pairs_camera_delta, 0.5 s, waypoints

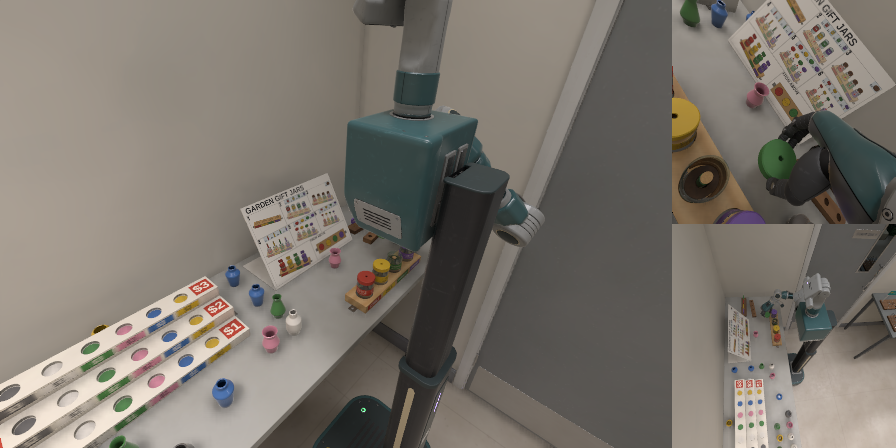R 182 24 1186, -4 85 53, -97 -16 18, 48, tips 15 16 124, 23 80 125, 6 79 125, -10 42 56, -22 42 51. Base. Camera 780, 3 -85 -53

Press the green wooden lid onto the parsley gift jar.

position x=+32 y=+53 z=-59 rotation rx=+0.2 ry=-5.9 rz=-3.6 grip=-15 thumb thumb_x=+4 thumb_y=+45 thumb_z=-17 index index_x=-2 index_y=-26 index_z=-6 middle middle_x=+0 middle_y=-23 middle_z=-7 ring ring_x=+0 ring_y=+0 ring_z=+0 little little_x=+0 little_y=+0 little_z=+0 | base forward=+0 left=+0 turn_left=+0.0
